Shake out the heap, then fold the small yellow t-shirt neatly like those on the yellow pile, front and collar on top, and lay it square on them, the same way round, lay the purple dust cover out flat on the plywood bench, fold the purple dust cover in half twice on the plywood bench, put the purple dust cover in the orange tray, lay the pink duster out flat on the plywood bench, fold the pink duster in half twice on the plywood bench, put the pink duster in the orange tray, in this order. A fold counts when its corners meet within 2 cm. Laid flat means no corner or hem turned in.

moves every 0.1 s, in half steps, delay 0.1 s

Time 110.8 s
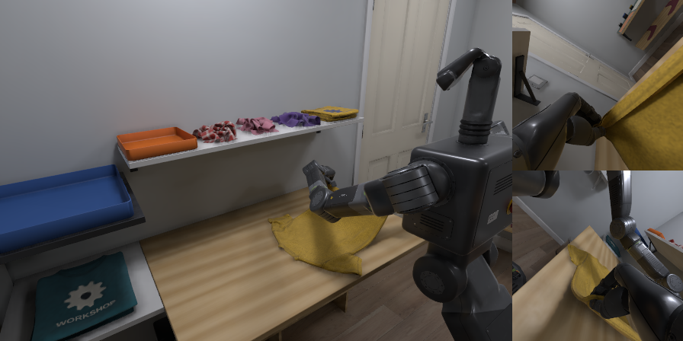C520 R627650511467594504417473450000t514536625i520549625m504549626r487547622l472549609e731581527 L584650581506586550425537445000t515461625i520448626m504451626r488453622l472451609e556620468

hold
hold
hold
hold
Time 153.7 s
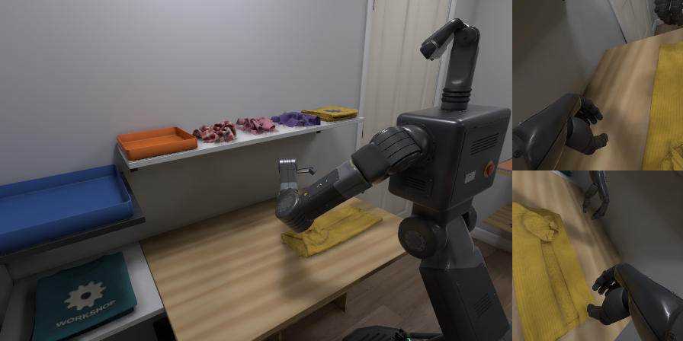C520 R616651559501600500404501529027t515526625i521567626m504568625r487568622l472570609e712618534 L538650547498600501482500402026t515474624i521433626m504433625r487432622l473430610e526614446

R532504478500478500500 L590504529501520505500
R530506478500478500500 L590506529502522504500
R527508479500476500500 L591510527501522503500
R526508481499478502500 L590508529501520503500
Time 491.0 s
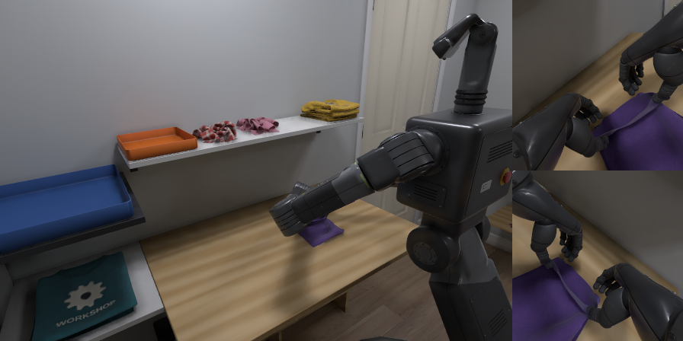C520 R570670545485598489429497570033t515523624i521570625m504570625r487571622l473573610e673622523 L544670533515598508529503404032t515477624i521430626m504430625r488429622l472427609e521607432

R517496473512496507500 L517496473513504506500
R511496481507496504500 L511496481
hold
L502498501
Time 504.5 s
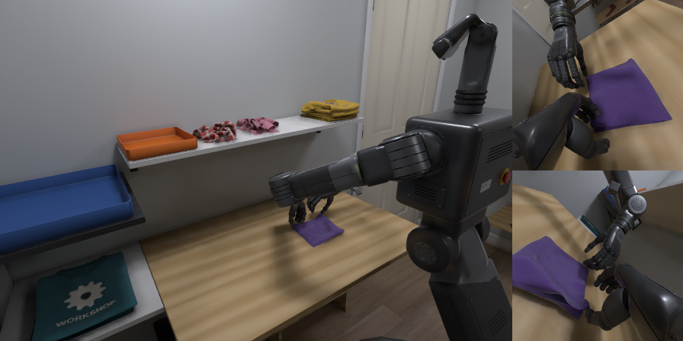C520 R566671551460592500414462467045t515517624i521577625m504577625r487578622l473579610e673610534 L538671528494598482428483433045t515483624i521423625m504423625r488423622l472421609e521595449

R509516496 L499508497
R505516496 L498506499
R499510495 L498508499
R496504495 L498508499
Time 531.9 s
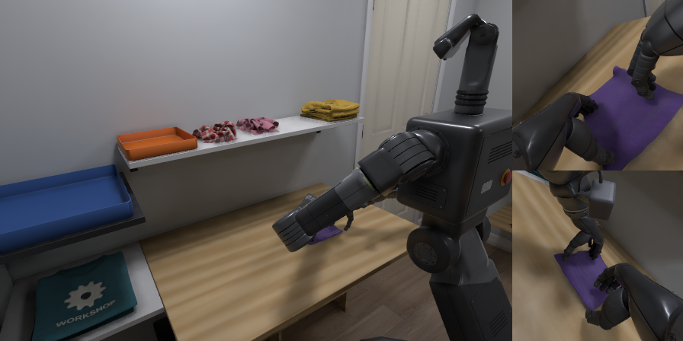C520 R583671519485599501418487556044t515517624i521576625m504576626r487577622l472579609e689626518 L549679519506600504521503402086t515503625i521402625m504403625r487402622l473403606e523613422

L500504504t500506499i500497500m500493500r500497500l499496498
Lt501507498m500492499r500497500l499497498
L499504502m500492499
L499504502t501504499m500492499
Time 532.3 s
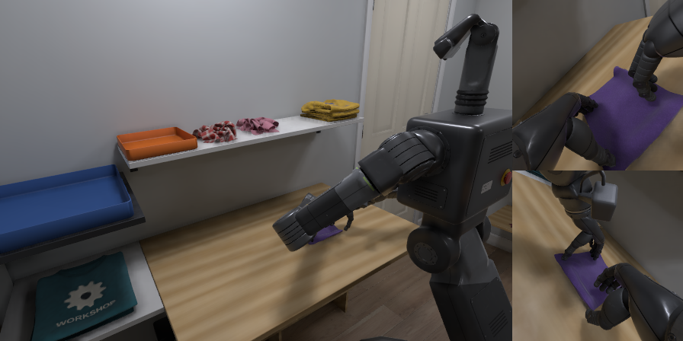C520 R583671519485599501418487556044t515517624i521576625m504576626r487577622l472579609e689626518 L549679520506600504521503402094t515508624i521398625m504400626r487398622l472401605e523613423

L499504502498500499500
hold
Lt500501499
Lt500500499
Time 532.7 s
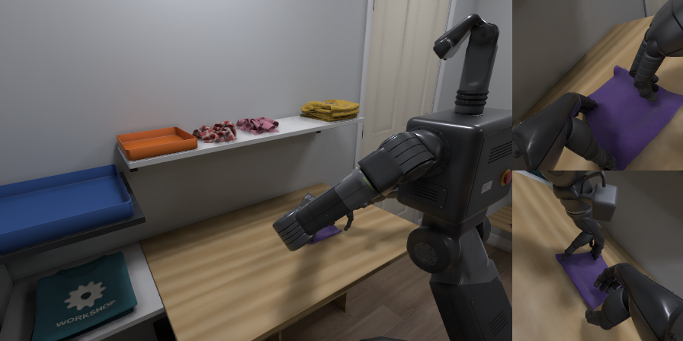C520 R583671519485599501418487556044t515517624i521576625m504576626r487577622l472579609e689626518 L549679520506600504521503402096t515511623i521398625m505397625r487397622l473402605e523613423

Lm499496500
Lt501499500
L501502498t501498501
Lt501496501m499499501
Lt501495501
Lm499500501
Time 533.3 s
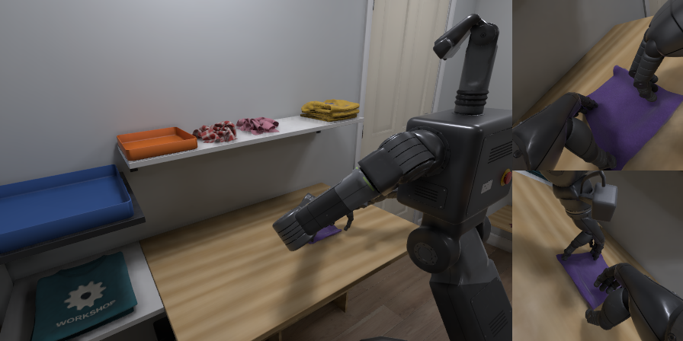C520 R583671519485599501418487556044t515517624i521576625m504576626r487577622l472579609e689626518 L549679520506600504521503402096t515508623i521398625m504395625r487397622l473402605e523613423

Lm500501500
hold
Lt500498501m500499500l500499500
L500498500t499490502i500506500m500505500r500505500l500507503
L501488498500500500500t499485501i500512500m500511500r500511500l500511504
L501478498t499488500i500511500m500512500r500511500l500509503
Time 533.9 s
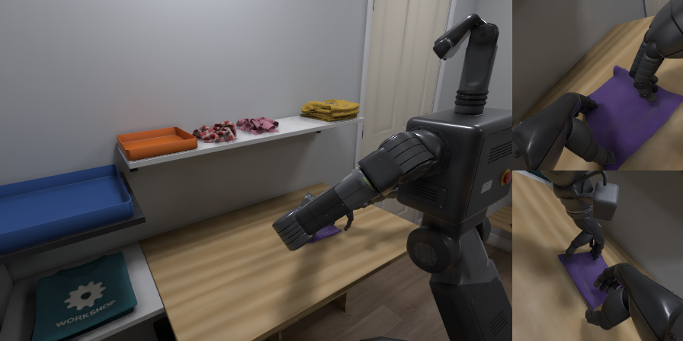C520 R583671519485599501418487556044t515517624i521576625m504576626r487577622l472579609e689626518 L549679520506600504521503402087t515501625i521402626m504397625r487400622l472405607e523613423

L501468498502502501500t500492499i500510499m500512500r500511500l500508501
L502466497503502502500t500492499i500511500m500512500r500511500l500506500
L503472495504504500500t500495500i500511500m500512500r500511500l500505500
L508480491504504500500t500495500i500505500m500512500r500510500l500505500
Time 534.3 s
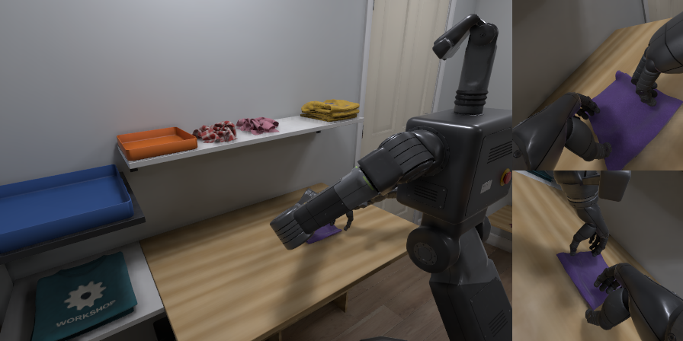C520 R583672519485599501418487556044t515517624i521576625m504576626r487577622l472579609e689626518 L549673520506600506519504402058t515488624i521417625m504413625r487415622l473416609e521611422

L512482484504506500500t500497500i500505500m500505500r500505500l500504500
L517486475504508500500t500497500m500505500r500503500
L520488470506508501500t500500499i500501500m500501500
L521492466506508501500t500493499i500504499m500503499
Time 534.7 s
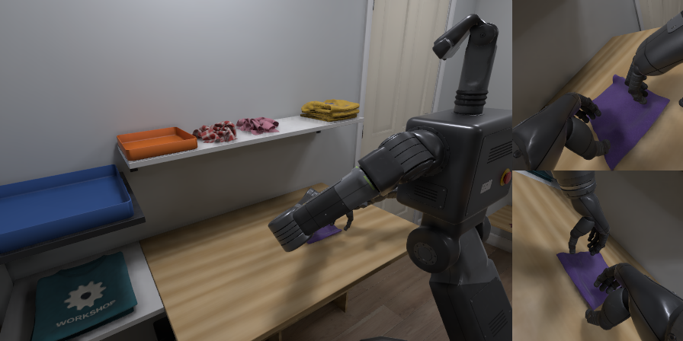C520 R583672519485599501418487556044t515517624i521576625m504576626r487577622l472579609e689626518 L551670516506599509515508401047t515484624i521423625m504422625r487422622l473421609e520610418

L523494467506508501500t500499500i500501500m500501500
R499498506503502499500 L519500469504508500500t500496500i500503500m500501500
R493498515503504499500 L518510474504508500500t500502501i500499501
R491504518502506501500 L511520481504506500500i500499500
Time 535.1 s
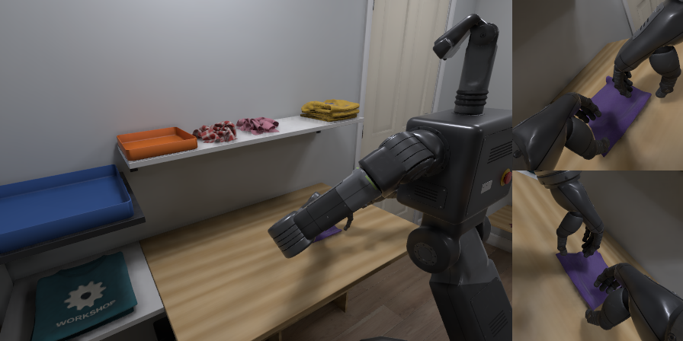C520 R583671519485599502418487556044t515517624i521576625m504576626r487577622l472579609e689626518 L555670510506599512509512401042t515481624i521425625m504424625r487423622l473421609e519610412

R495512509 L508526491
R499518502 L502526497
R501518498 L502520501
R502512501 L502512501
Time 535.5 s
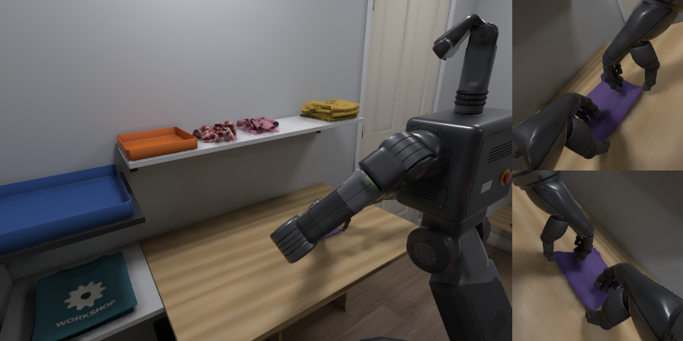C520 R581674521485599503420486558044t515517624i521576625m504576626r487577622l472579609e687627517 L556675508506599514507514401044t515483625i521424625m504424625r487423622l473421609e521611409

hold
hold
hold
R501504498 L502504501
R500514500 L500512504497500501500
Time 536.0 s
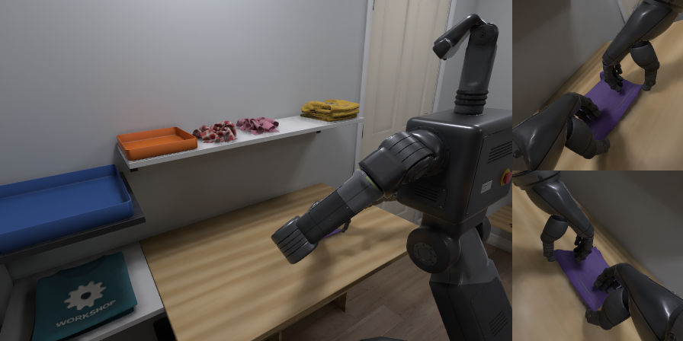C520 R581676521485599503420486558044t515517624i521576625m504576626r487577622l472579609e687627516 L556676508506599514507514401044t515483625i521424625m504424625r487423622l473421609e521612409

R500522500499500497500 L500518507
R502522501 L499518509
R502518501 L501516505
R503516502 Lt500498500
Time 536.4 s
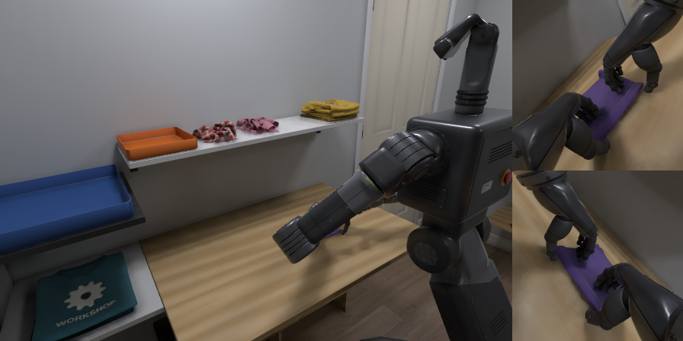C520 R581679521486599502420487558044t514517624i521576625m504576626r487577622l472579609e686628515 L556678510506599513507512401046t515485625i521424625m504424625r487423622l473421609e522613411

R502514501 L499512502
R501512503 L499510502500500500500
R501510503 L499508502t502498500
Rt501500501 Lt502497500
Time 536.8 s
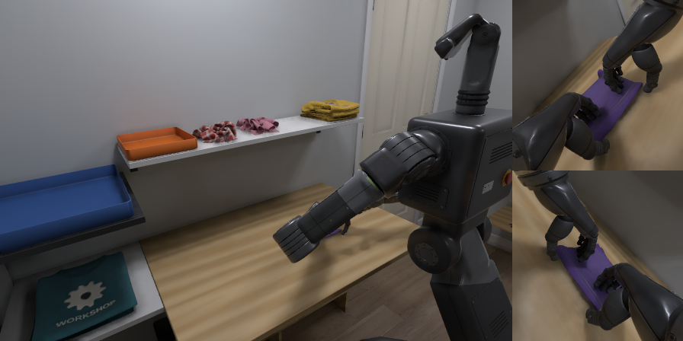C520 R581679521486599502419488558044t514517624i521576625m504576626r487577622l472579609e686628515 L556679510506599512507512401045t514484624i521424625m504424625r487423622l473421609e522613411

R503508502t502500501
Rm500499499 L499506502r500501500l500501500
R501508503t501502500r500495500l500495500 Lt501498500r500505500l500505500
R498508503t501507499i500497500m500497499r500493500l500493500 L499506506t501493500i500503500m500501500r500506500l500506500
R497508505501500503500t501512498i500495500m500497500 L499506506503500499500t501488499i500506500m500503500
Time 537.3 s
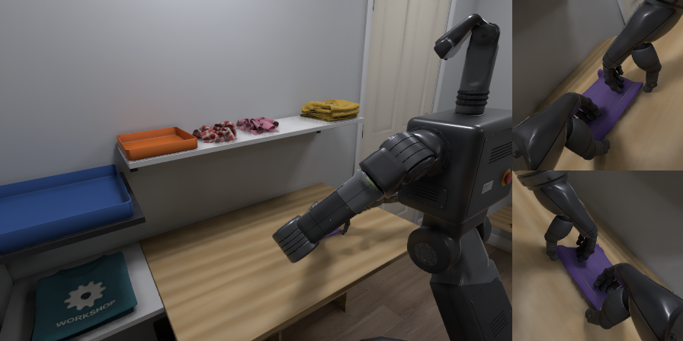C520 R581679521486599502420488558043t515517625i521576625m504575625r487575622l472577609e686628515 L556679510506599512507511401045t514484624i521424625m504424625r487425622l473424609e522613411

R496508507502500504500t502518496i500492499m500496499 L499506509504500500500t502482497i500508499m500504499
R496506507t501513498m500496500r500498500l500498500 L498506508i500507498m500505499r500503500l500503500
R497502505502500504500t500512498i500493499m500495500r500497500l500497500 L498502508504500500500t501487497i500507498m500506499r500505500l500505500
R498502503i500494500m500495500r500496500l500496500 L500500504t500492498i500506499m500505500
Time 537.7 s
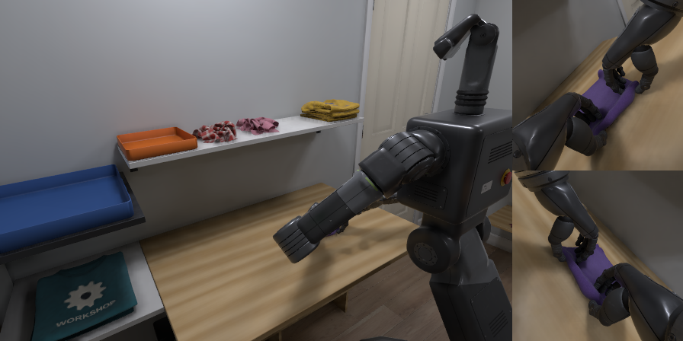C520 R580680522485599503420486558021t516533622i521568624m504570624r488569621l472572609e686628515 L556679511506599513507513401023t517468622i521433624m504428624r487430622l472428609e523614412

R500504500t500507498i500495499m500495499r500496500l500495500 L502502501t500493499i500505500m500504500r500504500l500504500
Rt500502500i500497500m500496500r500495500l500495500 L503504499i500504500m500504500r500503500l500503500
R503504499t499498501i500499500r500496500l500496500 Lt499499500i500502500r500504500l500503500
Rt499495502i500501501r500497500l500497500 Lt499502501r500504500l500503500
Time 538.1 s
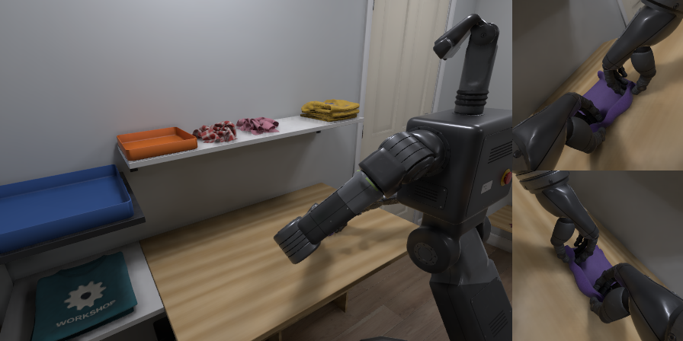C520 R580680522484599504420484558012t517538621i521563624m504566624r488564622l472566609e686628515 L556679512506599515507515401013t517463621i521437624m504432624r487434622l472433609e523614412

Rt499495502r500498500l500498500 Lt499504502i500500501l500503500
Rt499495502r500498500l500498500 Lt499505502i500499501m500502501
Ri500501500 Lr500502499l500502500
Rt499494501 Lt499504501r500502499l500502500
Rr500499500l500499500 Lm500502500r500502500
Rt499494502
Rm500499501 Lt499504501r500501500
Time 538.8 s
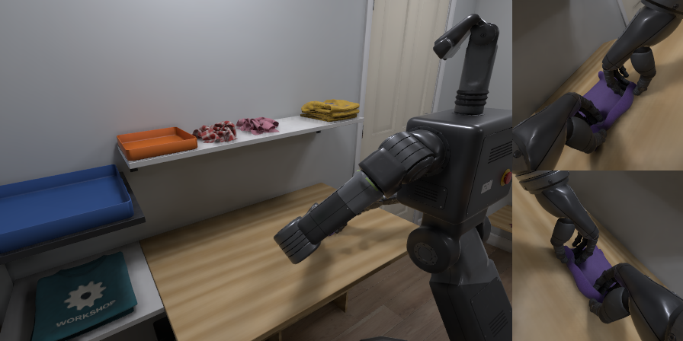C520 R579680523483599504420484558016t516535622i521565625m504565625r488560622l472562609e686628515 L556679512506599515507515401016t516467623i521437625m504434625r487440622l472438609e523614411

Lm500501500
Rt499494501
R503508499 L501508498t499504501
R503510499501502498500i500500501 L501508498500500500500i500499500
R502510501502502501500i500501501m501500500r500503500l500503500 L500510500502500501500t499505501i500498500m500500501r500497500l500497500
R501508503502500504500t499496502m500499500 L502508501504498500500t499502501i500499500m500501500r500498500l500498500
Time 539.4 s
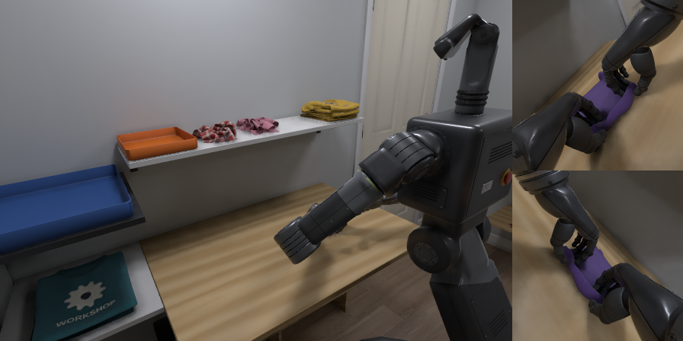C520 R579679523483598504420484558017t516534623i521566625m504564625r488560621l472562609e686628514 L556679512506599516507516401017t516467623i521436625m504435625r488440621l472438609e523614412

R501508503502500504500t499501500i500499499m500498499r500499500l501500500 L501508503506498501500t499497500i500502500r500500501l501500500
R498510503504500505500t500507499i500495499m500497499r500498500l500498500 L501508505507500500500t500491498i500506499m500502499r500501500l500502500
R497510505506500506500t500513496i500492497m500495498l500497500 L500510507509500501500t501486496i500508498m500504498
R496508507505502508500r500499500 L498508508509500501500t501487496i500507498r500501500
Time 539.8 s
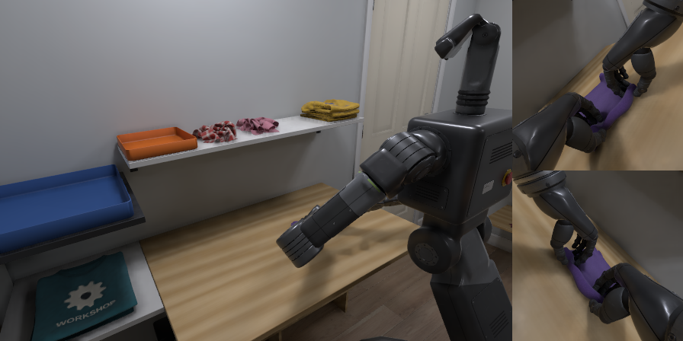C520 R579679523479598507421479558012t516536622i521563625m504562625r488560621l472563609e687629513 L556679513506598521507520402011t516464623i521439624m504436625r488439622l473438609e524616410

R497504505505502508500t500509497m500496499r500499500 L499504506509498501500m500504499r500501500l500501500
R501504503 Li500504499r500502500
Ri499497500l500499500 L502504501l500501500
R501506503502500501500r500499500 L500506500502500501500t500493498i500504499l500501500
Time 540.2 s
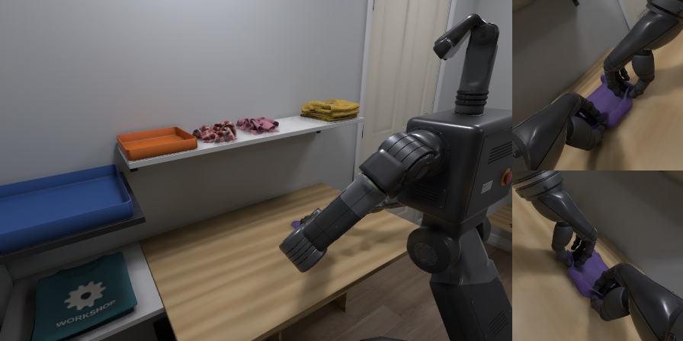C520 R578680524476597510422475557003t517542621i521560623m504560624r488559621l472561609e688630511 L556680514505597526508525404004t517459621i521441624m504438624r488441622l472439609e526618408

R498508503502500504500i500496500 L501506503504500500500m500503500r500501500l500501500
R498506503504500505500t500506498i500495499m500497500r500499500l500499500 L500506504504500500500i500505499l500501500
R501506503502502504500 L500508504504500500500r500501500l500501500
R501508503501500503500r500499500l500499500 Lt499492497m500504499r500502500l500502500
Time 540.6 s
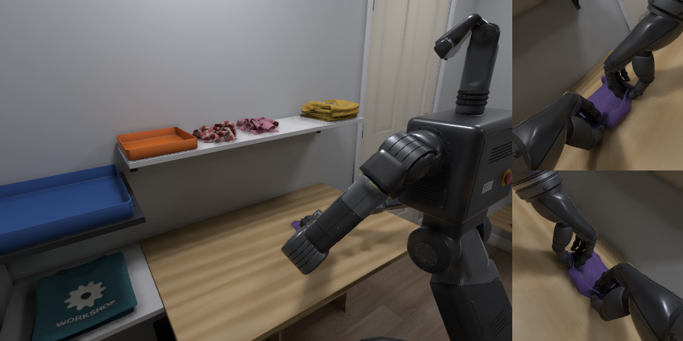C520 R578680524473596512423471557003t517542621i521560624m504559624r488558621l472560609e688631510 L556680514505596529508528404004t517459622i521442624m504439625r488442622l472440609e527619407

Rt500507498m501497500l500499500 Li499506498
R501508503500500500500i500495499 L499506502500500500500
Rl500499500
Rt499508497i500494498m500497499r500499500l500499500 L499508502
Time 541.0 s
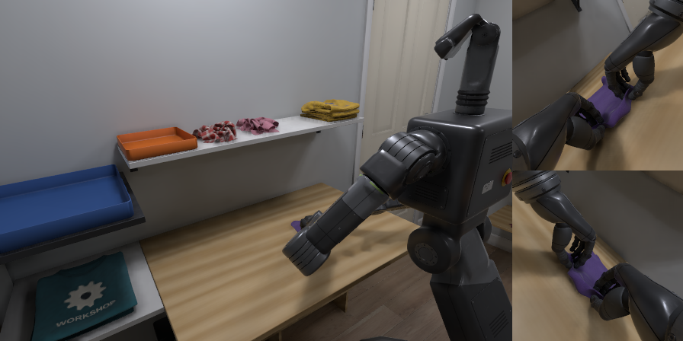C520 R578680524472595513423470557002t517542621i521560625m504558624r488557621l472559609e689631509 L556680514505595530507530405003t517459622i520442624m504439624r487443622l472442609e528619407

Rm500496499
Rl500499500
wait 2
R501502503 L499500502
R501494503 L499494502
R498484503 L498484503
R498476503r500499500 L498474503t500492497r500501500
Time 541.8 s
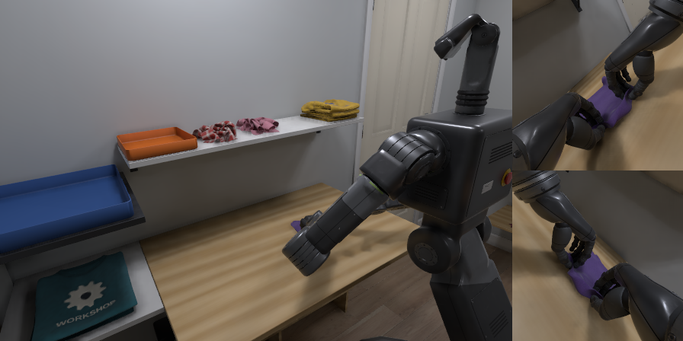C520 R578679524472595512423470557002t517542621i521559624m504558625r488556621l472558609e689631509 L556679514505595530508529405002t517458621i520442624m504440624r487443622l472442609e528619406

R498470503 L500468504
R499468506497498501500 L500468504498498499500m501502499l500501500
R498466508 L498468508
R498470508497498501500 L498470508
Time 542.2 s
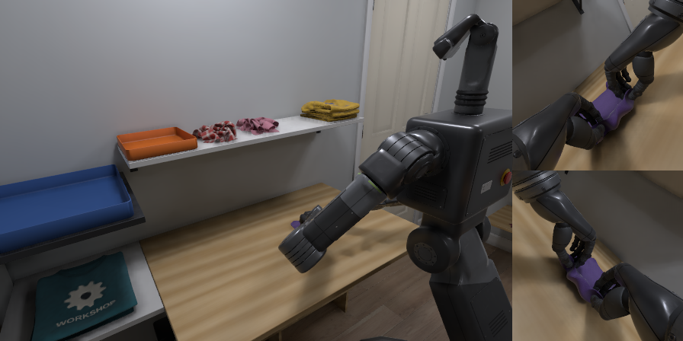C520 R577674525472595512423470557001t517542621i521559624m504558624r488555621l472558609e689630512 L555674515505595529508529405001t517457621i520442624m504441624r487444622l472442609e526617407

R498476508 L498476508501500498500
R499484506498500499500 L497482505
R499490502
hold
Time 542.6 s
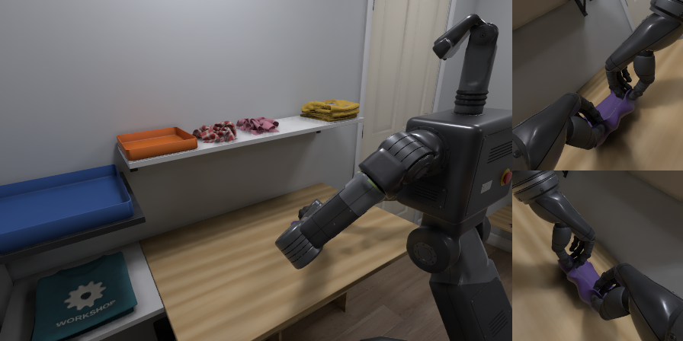C520 R576670526472595510423471557001t517543621i521559624m504558624r488555621l472558609e688628514 L554669517506595530509529405001t517457621i520442624m505441624r488444622l472443609e524615408

hold
hold
R500490504 L500488504
R498480508 L498478508
R496468514 L494468513
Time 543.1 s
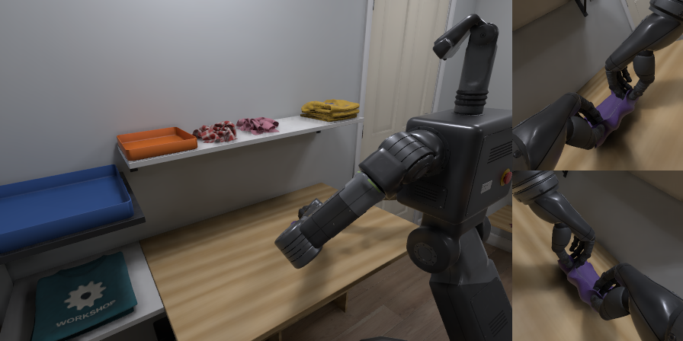C520 R576669526472596510423472557001t517542621i521559624m504558624r488555621l472558609e688628515 L554668517506595530509529405001t517457621i520442624m505441624r488444622l472443609e523615408

R494464517499498502500e494482525 L492464516500502500500
R492460521e492480528 L492460521
R491460523e489480526 L491460523498500499500
R490462524e485482524 L491462523497500501500
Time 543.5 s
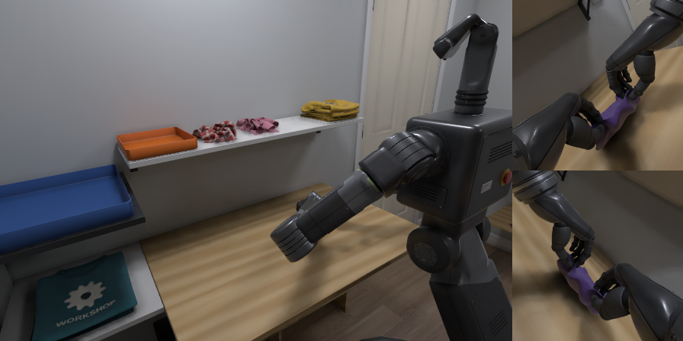C520 R575662530471595509422471556001t517543621i521559624m504558624r488555621l472558609e687625519 L553661520506595530508529405001t517457621i520442624m505441624r488444622l472443609e521611411

R490466524499500497500 L490464524497500501500
R489474522 L492472521
R492480516 L495480516
L499490506i500506498
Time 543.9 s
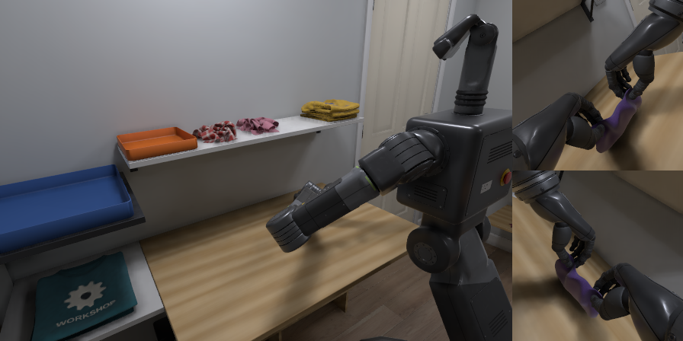C520 R572655535472596509422472556001t517543621i521559624m504558624r488555621l472558609e684621524 L550655525506596528508527404001t517457621i520442624m505441624r488444622l472443609e518608416

R500492500
hold
R501496498
hold
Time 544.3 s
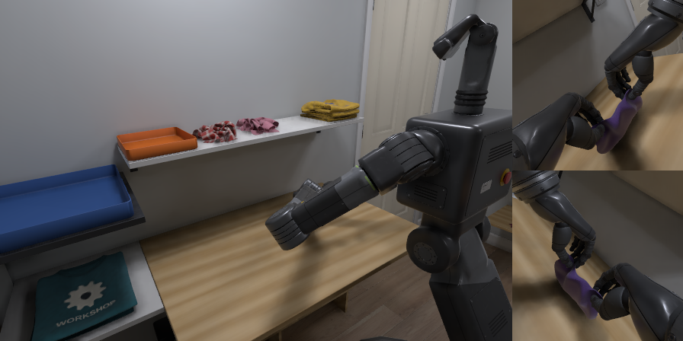C520 R572654536473596509422472556001t517543621i521559624m504557624r488555621l472558609e683621524 L550654526506596528508527404001t517457621i520442624m505441624r488444622l472443609e518607417

hold
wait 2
R505506491 L504504493
R509512485 L508510486
R514520478501500503500 L511520478
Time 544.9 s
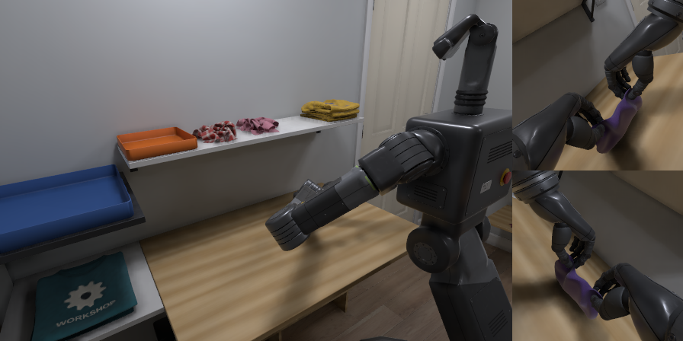C520 R572655535473596509422472556001t517543621i521559624m504557624r488555621l472558609e683621524 L550655525506596528508527404001t517457621i521442624m505441624r488444622l472443609e518608416

R515526476 L512526477503500499500
R516532474 L513532475
R512532477 L514530478
R511534478 L512534480e508510486
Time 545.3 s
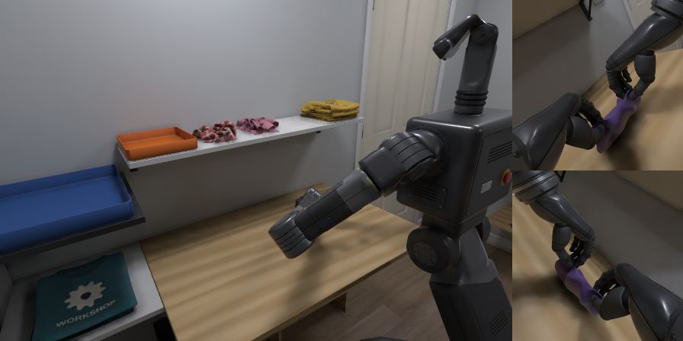C520 R574661530471595509422471556001t517543621i521559624m504557624r488555621l472558609e686624520 L552660521506596529508528404001t517457621i521442624m505441624r488444622l472443609e520610412

R511536481 L511536481
R510536483499502497500 L510538483497500501500
R509536485498502496500 L511536486
R508538486499502495500e497508489 L509536489495500501500
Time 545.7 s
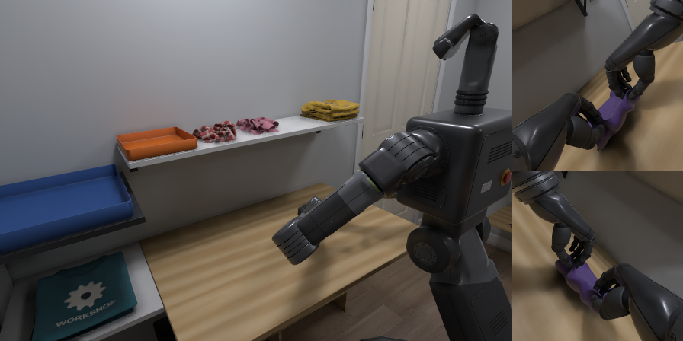C520 R576668526473596509422472557001t517543621i521559624m504557624r488555621l472558609e688627516 L554668517506596528508527404001t517457621i521442624m505441624r488444622l472443609e522613409

R506536490499502495500 L506536490493500503500
R504530493 L506530494
R503520495499500497500 L505522496496502502500
R505508496499500495500t499500500i499500500m500502500r500505501l500505500 L503510495495502501500t499500500i501500500m500498501r500495500l500495501
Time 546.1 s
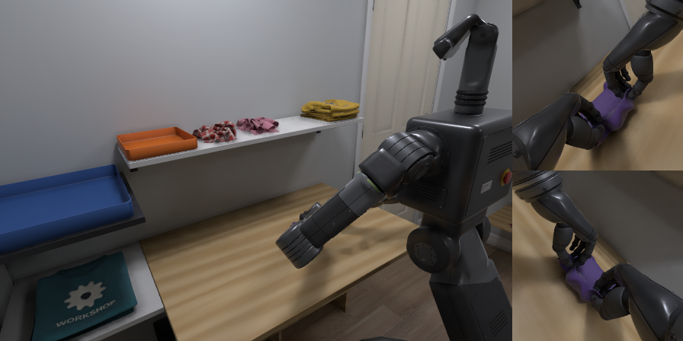C520 R577675525476597508422475558001t517543621i521559624m504557624r488555621l472558609e687629513 L555675515505597525508525403001t517457621i521442624m505441624r488444622l472443609e524616409

R505500496495500492500t498486502i500510501m500512501r500510501l498513501 L501500494491500499500t499514502i500490501m499489501r500487500l499488501
R507496497494500491500t498476503i500517501m500515501r500520500l499518500 L501496494491500499500t498524503i500482501m499484501r500484500l500485501
R507496497494500491500t499476503i501516501m500516501l500515500 L502494497491500499500t499523503m500486501
R505494499495500492500t500485501m500509500l501509499 L501496494488502500500r500490500l501490499
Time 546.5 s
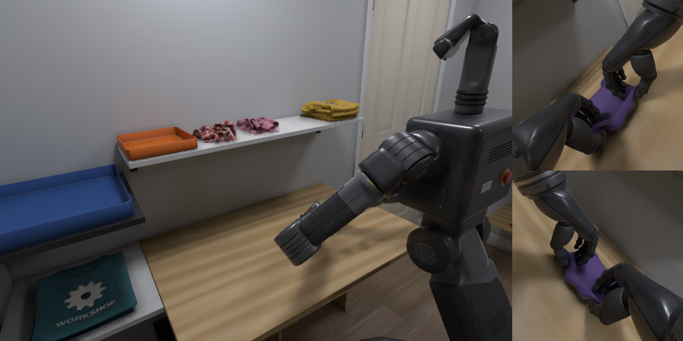C520 R578676524481598505421481558029t515527624i521571625m504570625r488570622l471572610e686629514 L556676514506598519507519402029t515473624i521430625m504429625r487431622l472430610e523615410

R505494496494498494500t500495500i500503500r500504500l501504499 L501494494489502498500t500506500m500497500l501493499
R505496496495498492500 L501496494491500499500
R507496497495500492500 L503494495491500499500
R504490498494500491500 L502490497490500501500
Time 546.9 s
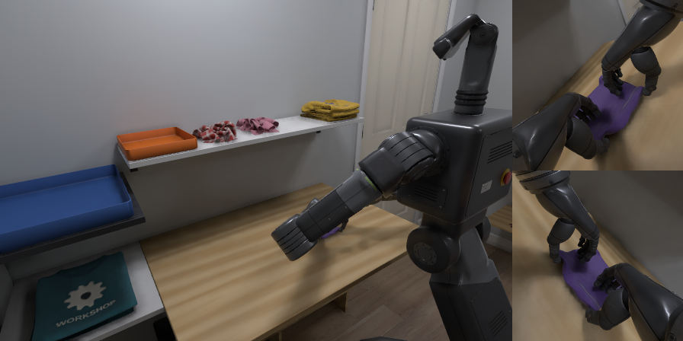C520 R579676523486599502420488558044t515517624i521576625m504576625r488576622l472578609e685628516 L556675512506599513507512401044t515483624i521424625m504424625r487423622l473422609e522613412

R503484499494498491500 L501486498490500501500
R501482498494498491500 L501484498489502498500
R503484499495500492500 L503484499489502498500
R503484499495500492500 L501482498491500499500
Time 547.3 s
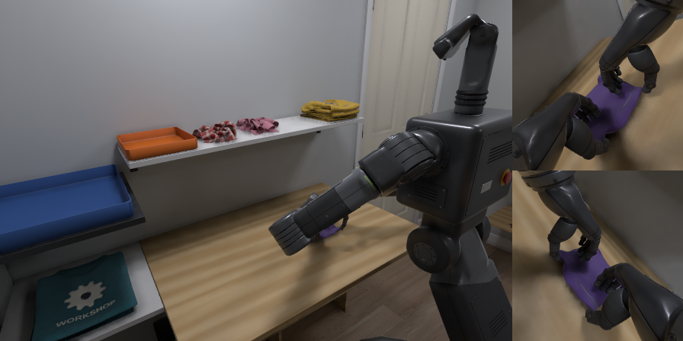C520 R580673522492600497419495558044t515517624i521576625m504576625r488576622l472579609e683626518 L556673512507600505506505400044t515483624i521424625m504424625r487423622l473421609e520610415

R503484499494500494500 L503484499491500499500
R500488500496500495500 L501488498
hold
L501498498499500502500
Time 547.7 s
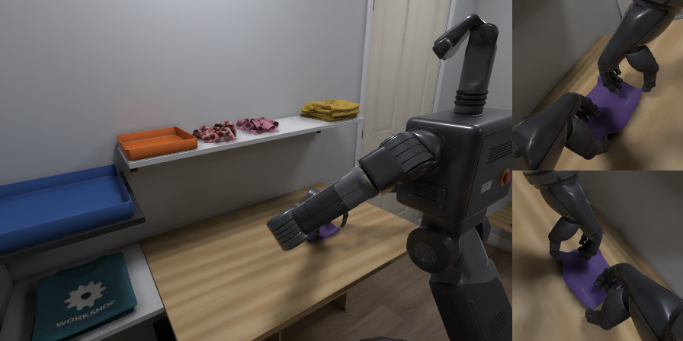C520 R580671522496600494419500558044t515517624i521576625m504576625r488576622l472579609e681625520 L556671511507600500506500400044t515483624i521424625m504424625r487423622l473421609e519608417

hold
hold
L501496505t500505500i500494500m500495500r500495500l500494500
R503498499 L497494512t500511500i500489500m500489500r500489500l500489500
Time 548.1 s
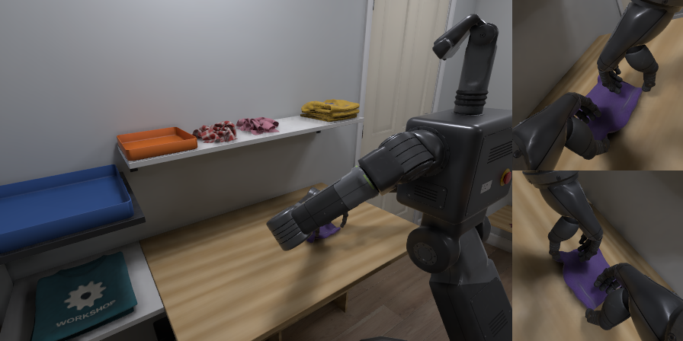C520 R580671522496600494419500558044t515517624i521576625m504576625r488576622l472579609e681625520 L556671511507600500506500400044t515483624i521424625m504424625r487423622l473421609e519608417

L494492517503500499500t500516500i500484500m500484500r500484500l500486498
L494492522504500500500t500515500i500486500m500486500r500486500l500489497
L494492522l500493497
L495494523503498499500t500504500
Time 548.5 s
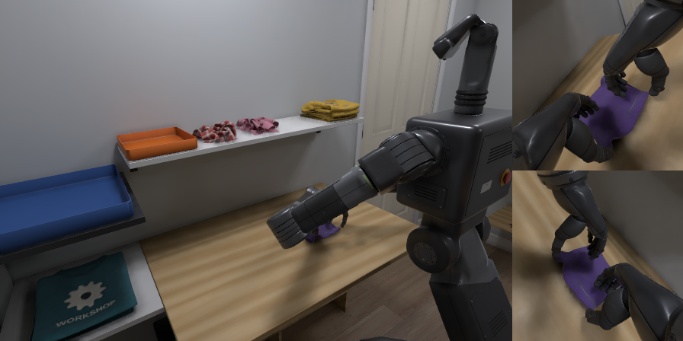C520 R580671522496600494419500558044t515517624i521576625m504576625r488576622l472579609e681625520 L554670515507600502506501400078t515499624i521407625m504407625r487406622l473407608e519608419

L494496522503498499500l499497499
L495498523503500502500
L496500526
L496504526502500501500
